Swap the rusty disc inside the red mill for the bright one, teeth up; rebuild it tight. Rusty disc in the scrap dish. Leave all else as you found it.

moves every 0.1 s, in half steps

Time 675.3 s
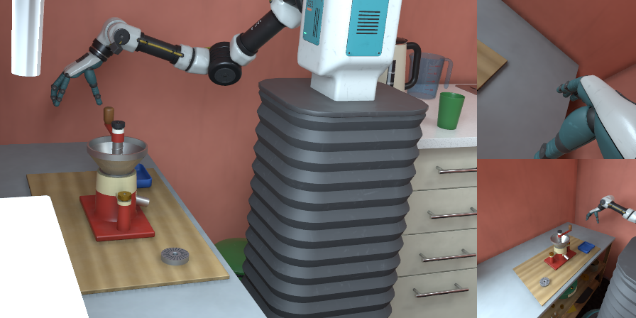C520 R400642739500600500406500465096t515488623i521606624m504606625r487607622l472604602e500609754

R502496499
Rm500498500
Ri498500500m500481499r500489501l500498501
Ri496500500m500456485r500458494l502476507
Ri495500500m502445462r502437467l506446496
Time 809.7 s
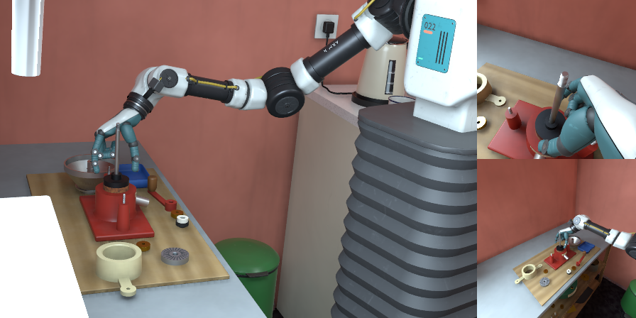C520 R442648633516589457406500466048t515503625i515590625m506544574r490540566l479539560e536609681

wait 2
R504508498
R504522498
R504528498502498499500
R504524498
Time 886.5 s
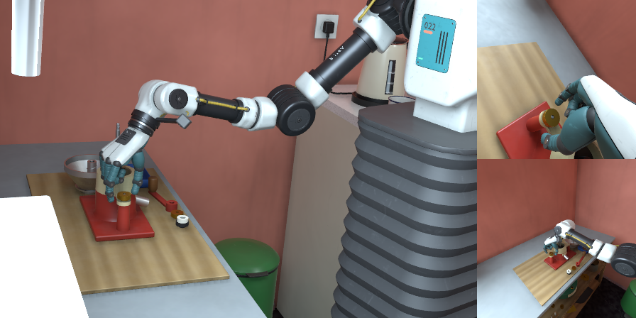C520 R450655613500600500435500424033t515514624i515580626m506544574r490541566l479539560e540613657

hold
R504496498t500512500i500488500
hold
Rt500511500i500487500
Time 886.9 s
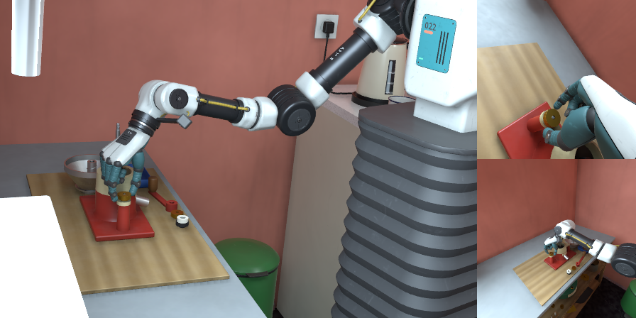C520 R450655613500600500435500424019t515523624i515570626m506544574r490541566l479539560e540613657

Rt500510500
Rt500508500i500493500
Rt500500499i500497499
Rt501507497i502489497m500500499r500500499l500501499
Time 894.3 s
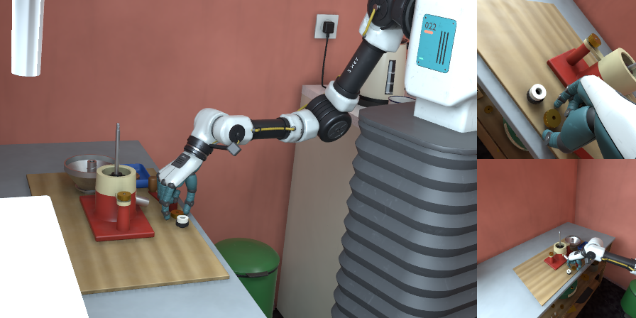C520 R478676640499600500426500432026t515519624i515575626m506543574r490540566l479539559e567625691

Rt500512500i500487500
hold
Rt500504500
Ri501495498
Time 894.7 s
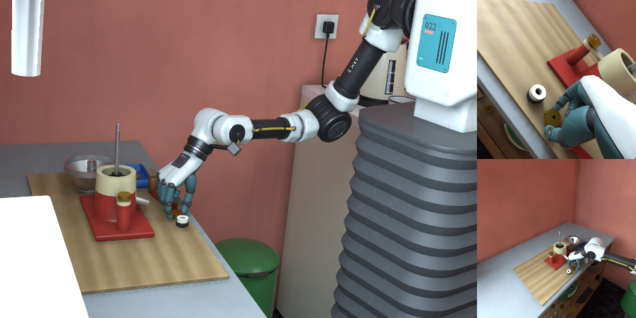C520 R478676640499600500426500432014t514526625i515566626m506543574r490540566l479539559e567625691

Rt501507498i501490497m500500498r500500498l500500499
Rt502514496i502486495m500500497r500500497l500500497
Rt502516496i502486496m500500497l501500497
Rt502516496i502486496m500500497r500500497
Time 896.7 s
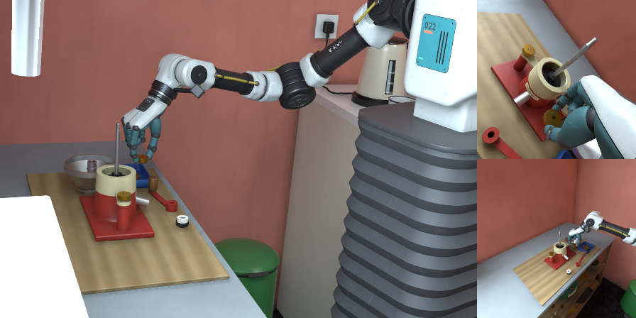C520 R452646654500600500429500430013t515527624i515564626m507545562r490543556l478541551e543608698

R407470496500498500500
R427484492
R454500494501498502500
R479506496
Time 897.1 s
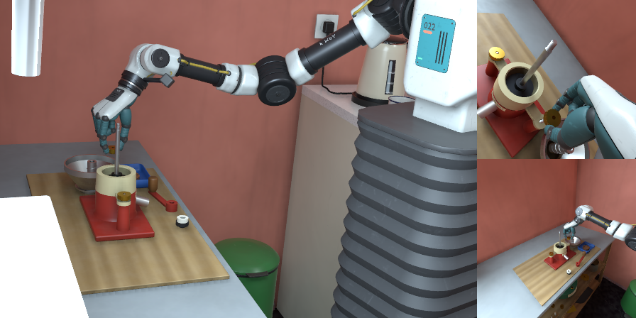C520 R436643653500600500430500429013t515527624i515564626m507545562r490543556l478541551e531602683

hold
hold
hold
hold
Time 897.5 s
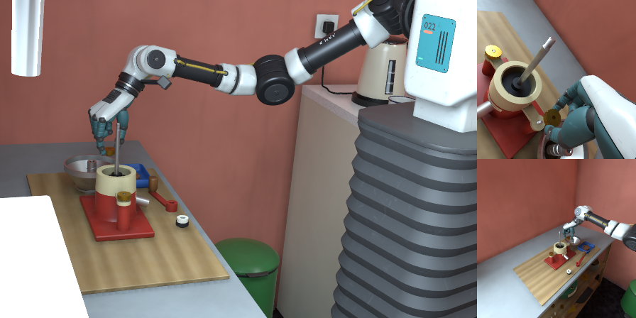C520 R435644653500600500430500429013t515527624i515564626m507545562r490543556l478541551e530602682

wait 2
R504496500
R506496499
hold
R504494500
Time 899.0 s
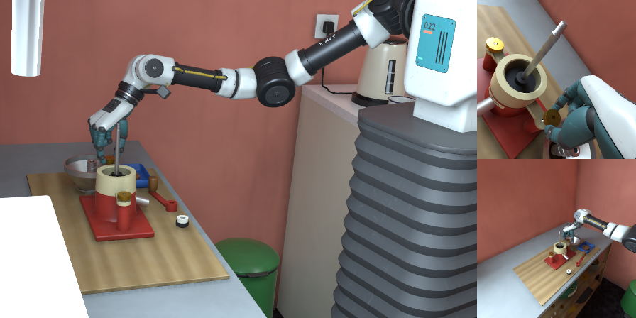C520 R435650653500600500430500429012t514527624i517563626m507545562r490543556l478541551e530602680

R503514501
R503512501
R503508501
R504504498
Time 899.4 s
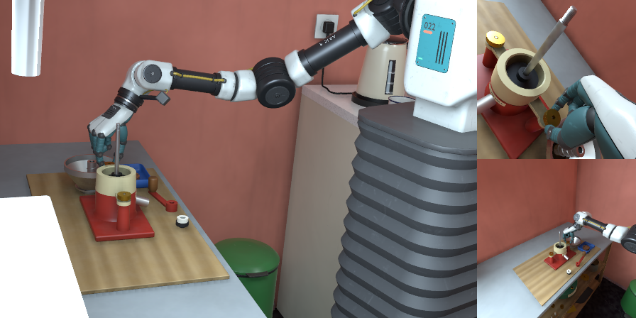C520 R435654653500600500430500429012t515527624i517563626m507545562r490543556l478541551e530603679

R504500498502504499500
R504498500502532499500
R504498500500564500500
R504498500500582500500t504522494
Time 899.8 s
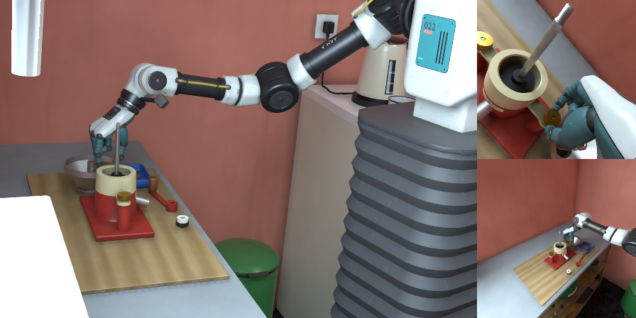C520 R435654653500600500417500445012t514527624i517563625m507545562r490543556l478541551e534606679

R503498501500590500500
R502498499500596500500
R504498498501602502500
R504498498501610502500t506521493i502481493
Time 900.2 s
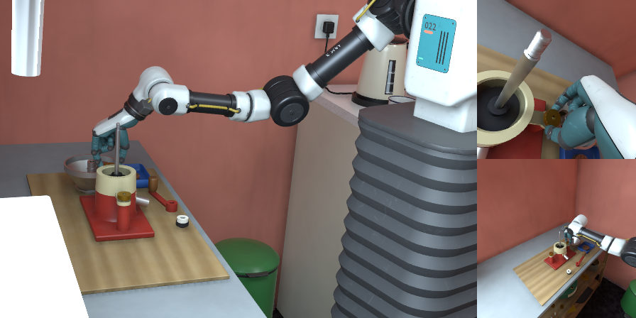C520 R435654653500600500400500506012t514527624i517563625m507545562r490543556l478541551e538612670

R503498497503588501500t503510498i501491498
R501498497502546499500t500499500i500501500
Rt500498500i500502500
R502498499500502500500t500496500i500504500
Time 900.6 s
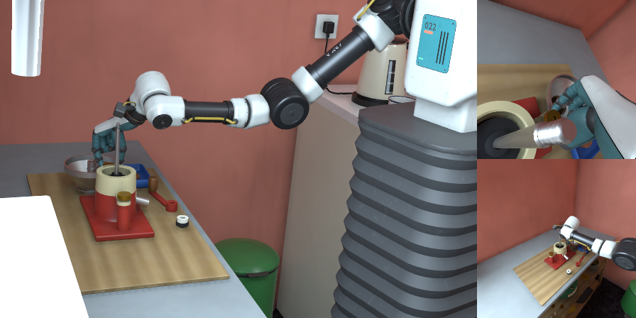C520 R435654653500600500410500544015t513525624i517565626m507545562r490543556l478541551e536610661

R504496498t501490500i500513500m500499503r500498502l500499502
Rt501486500i499515500m500499506r500499504l501497503
Rt501491500i499511500m500500507r501497504l501498505
Rt501497500m500500506r500499506l501499503
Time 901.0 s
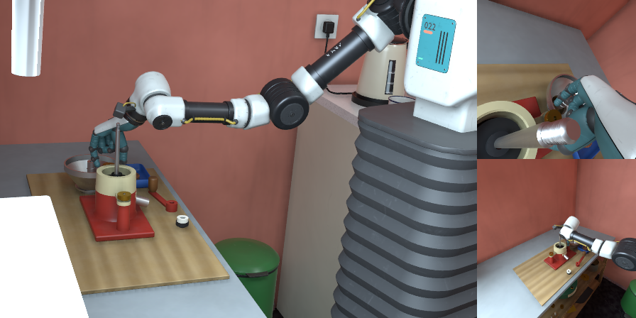C520 R435654653500600500410500544033t514513624i516579626m507544568r490541559l479539554e536610661

Rm499500506r500499503l500500502
Rr500500502l500500502
R503496501500472500500r500500502
R503496501500430500500m500500501l501500502
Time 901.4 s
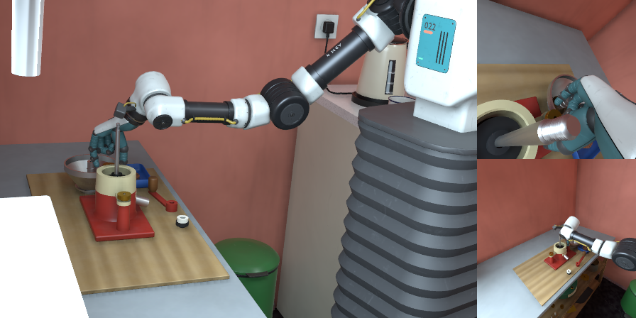C520 R435654653500600500408500539033t515513624i516580626m506544574r490540563l478539557e537611662

R514494507500420500500r500500502
R534490514498448501500r500500502l500500502
R549490518498478501500
R552492519500490500500l500500501
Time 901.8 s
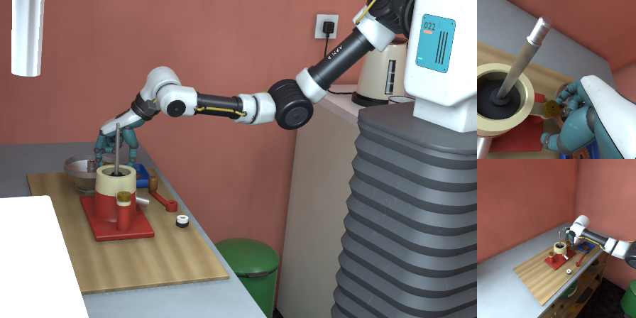C520 R440654656500600500400500502034t515513624i515581626m506544574r490540566l478539559e542615677

R551496507500492500500
R552498484500492500500i500493500
R536498458499492498500i501491500
R501498441497492499500i503491500
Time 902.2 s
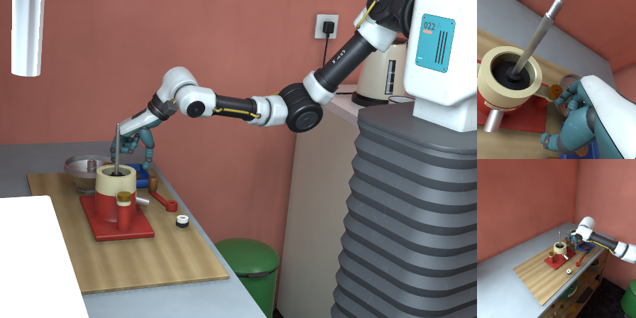C520 R449654655500600501400500497033t515513624i513579625m506543574r490540566l478539560e548618682

R468498455500492500500
R451500493500492500500i501500500
R457498527500492500500i500503500
R476496545500492500500
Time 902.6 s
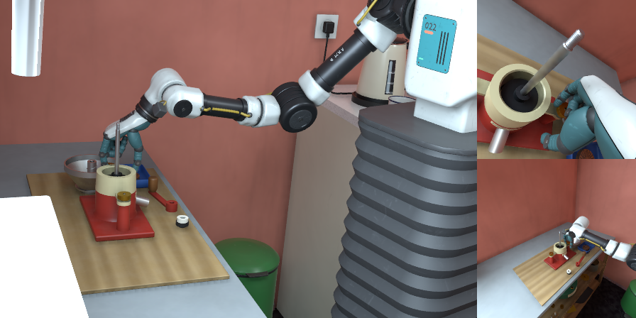C520 R441654650500600500400500490031t515514624i517577625m506544574r490540566l478539560e542615676

R502494551500494500500i498504500
R528496545500494500500
R548496521500494500500i498496500
R557498491500494500500i499493500
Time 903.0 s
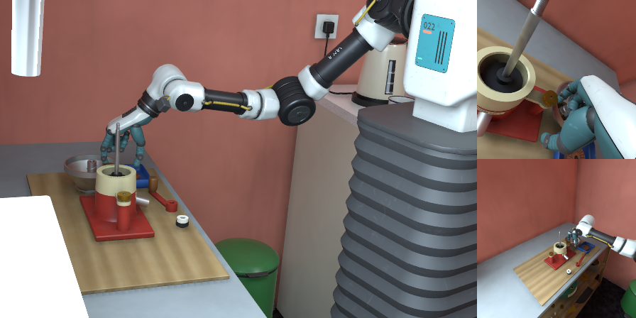C520 R444654659500600500401500486036t515514624i513585625m506544574r490540566l478539560e545615686

R541498463500492500500i501493500
R508498442500492500500i502495500
R473498453500492500500i502498500
R452498486500492500500i501500500
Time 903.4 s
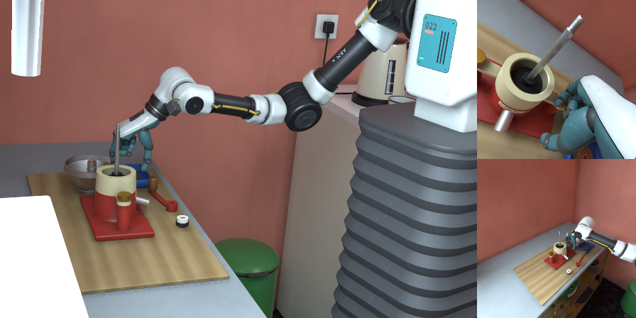C520 R447654650500600500402500481032t515513624i515577625m506543574r490540566l478539560e546617681

R455498522500492500500i500502500
R471496543500494500500i499505500
R498496551502494499500i498505500
R523496549502494499500
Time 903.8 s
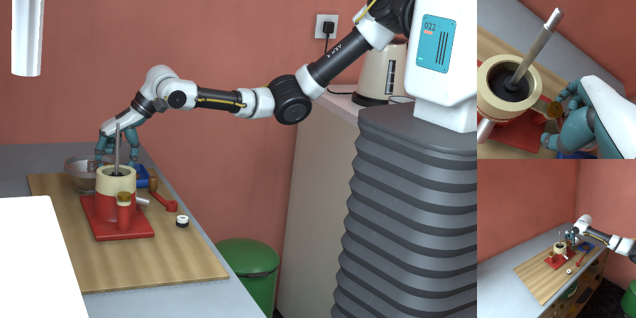C520 R440654655500600500403500475035t515514624i515584625m506544574r490540566l478539560e541613682

R544496527500494500500i499496500
R558498497500492500500i500493500
R545498468500492500500
R516498445500492500500i502494500
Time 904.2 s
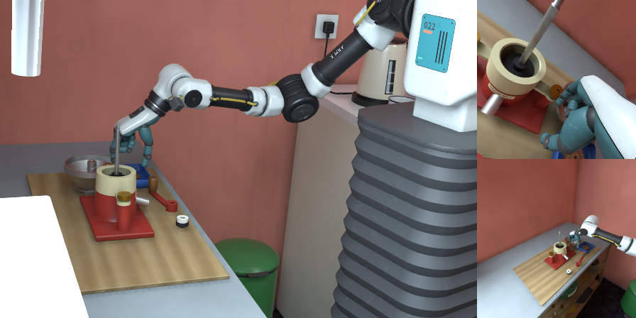C520 R448654658500600500404500471033t515513624i513579625m506543574r490540566l478539560e547615691

R481498450500492500500
R455498480500492500500i501500500
R452498514500492500500i500502500
R466496538500492500500i500505501
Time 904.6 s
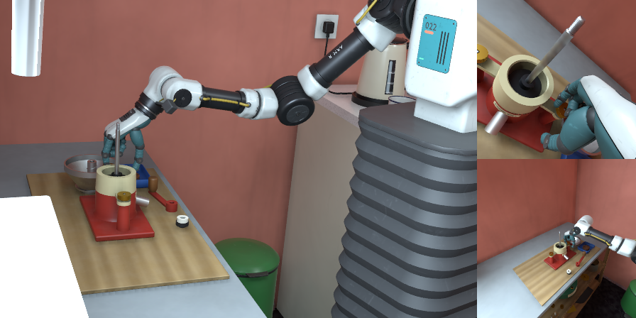C520 R442654651500600500406500465031t515514624i517575625m506544574r490540566l478539560e541613682

R489496550503494501500i498506501
R516496552500494500500
R540498533500494500500i498497500
R557496506500494500500i500494500
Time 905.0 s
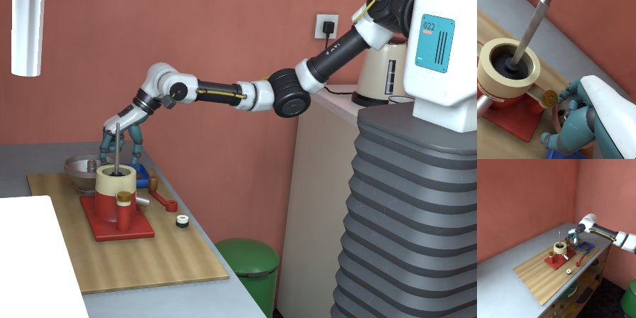C520 R442654661500600500408500461035t515514624i514585626m506544574r490540566l478539560e542611691

R549496472500492500500i501494499
R523496447500492500500i502493500
R488498446500492500500i502497500
R457500475502492499500i501500500
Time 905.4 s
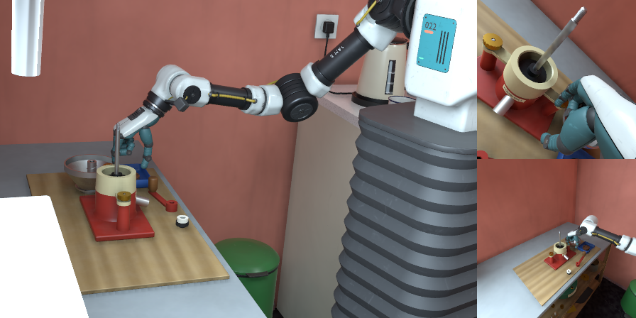C520 R447654654500600500410500457032t515513624i515577625m506543574r490540566l478539560e544614688

R443500498502492499500i500502500
R440500506500492500500i499505500
R455500506i498505500
R481500502500498500500
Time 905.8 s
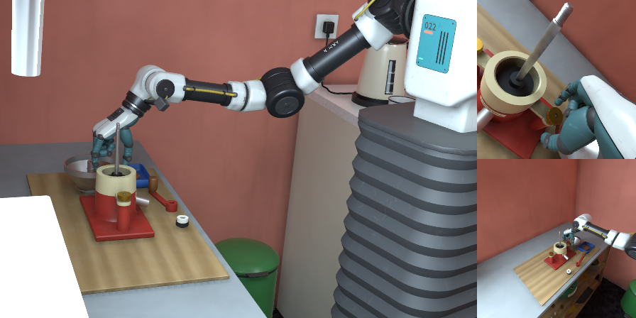C520 R436655653501600500412500452033t515514624i515580625m506544574r490540566l478539560e535608679

hold
hold
R504494498
R503494503
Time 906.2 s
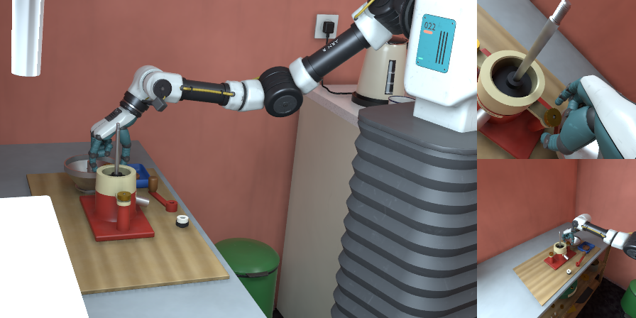C520 R435655653500600500412501452033t515514624i515580625m506544574r490540566l478539560e535608679

R514492518500498500500i500499500
R528490534
R536492543500496500500
R538494538
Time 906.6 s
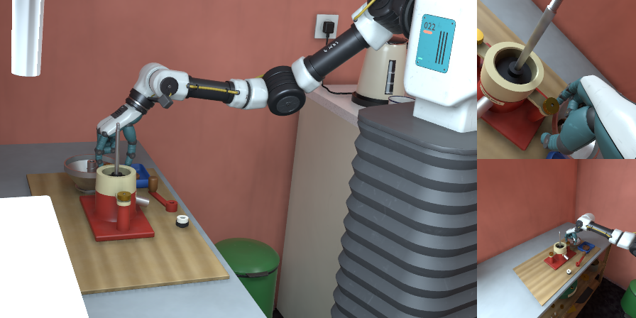C520 R439654659500600500413500450035t515514624i514583625m506544574r490540566l478539560e538609687

R549496518500496500500
R556496493i502494500
R541498463498496501500i503493500
R512498442498494501500
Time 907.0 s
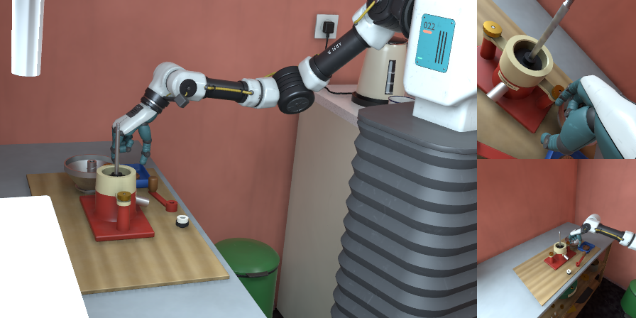C520 R447654659500600500414500449033t515513624i515579625m506544574r490540566l478539560e544611695

R474498455i501500500
R452498484501496497500i500502501
R454498515i499503500
R470496537500496500500i498503500
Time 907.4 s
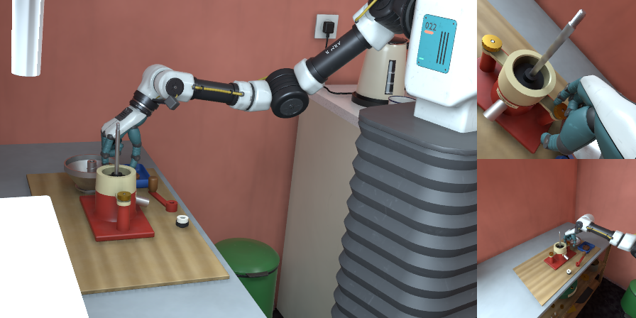C520 R441654653501600500416501446033t515514624i517580626m506544574r490540566l478539560e538609685

R495496550i497501500
R521496548501498502500i498497500
R547496528503498501500i499494500
R559496501500496500500i501492500
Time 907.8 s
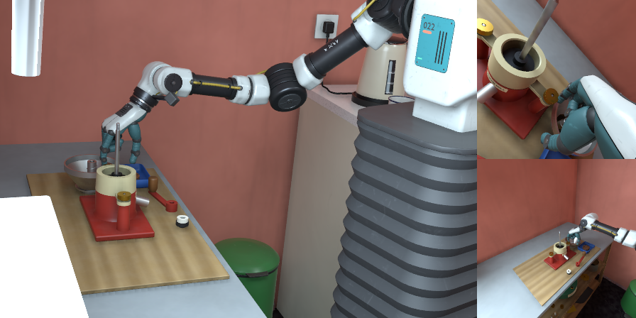C520 R442654662500600500417500445036t515514624i513585625m506544574r490540566l478539560e540608693

R544498466500496500500i502491500
R516498441500496500500
R478498453500496500500i501500500
R454498483
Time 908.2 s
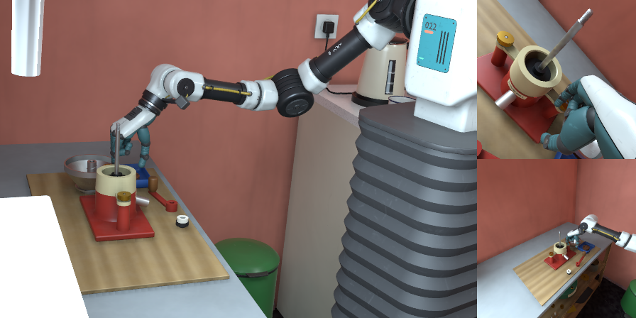C520 R446654654500600500418500442032t515513624i515577625m506543574r490540566l478539560e542611690

R454498513500496500500i500503500
R467496536i498505500
R491496554503498501500i498503500
R514496559502498499500i498498500
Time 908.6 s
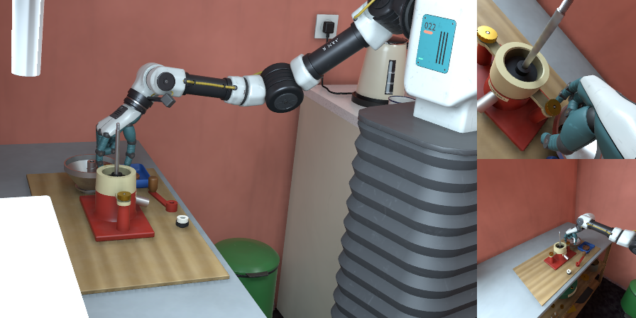C520 R438654658500600500420500440035t515514624i515585625m506544574r490540566l478539560e536607687

R547496539500498500500i499495500
R564494503500496500500i500495500
R547496462i501498500
R512496441500496500500
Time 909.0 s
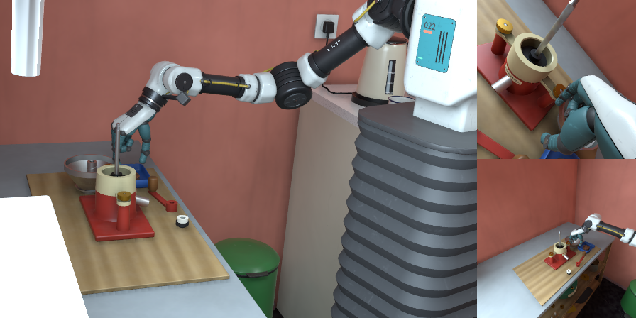C520 R447654661500600500421500438033t515513624i514579625m506544574r490540566l478539560e543608697

R473498448
R451498477500496500500i500501500
R451498508
R464496533501498502500i498505500
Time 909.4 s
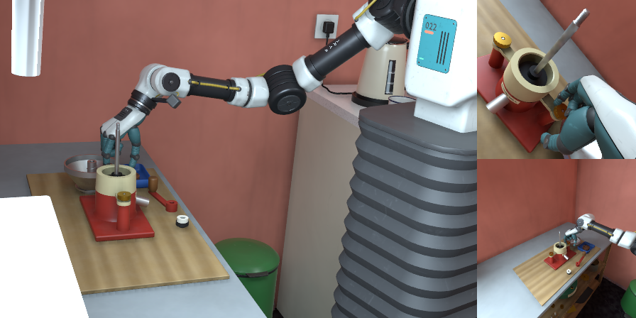C520 R441654654500600500423500436033t515514624i517580626m506544574r490540566l478539560e536608686

R488496553501498502500
R513496560500498500500
R543496540502498499500i500496500
R563494505500496500500
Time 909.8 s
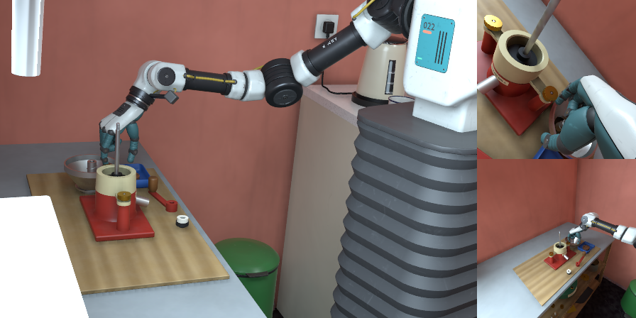C520 R441654664500600500424500435034t515514624i514581625m506544574r490540566l478539560e538605693

R549496466
R516496441500496500500
R476498449
R452498475502496499500
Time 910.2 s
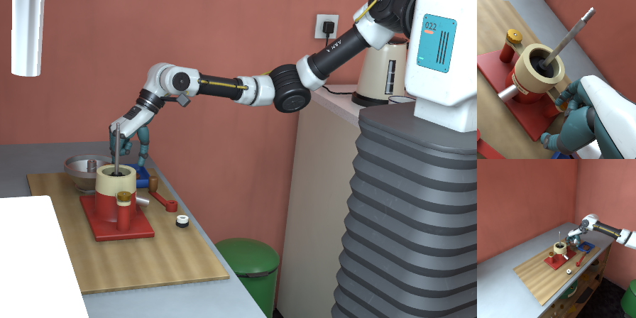C520 R446654656500600500426500433033t515513624i515579625m506544574r490540566l478539560e540609691

R450498506500496500500i500501500
R462496529
R485496552501498502500i498501500
R510496559
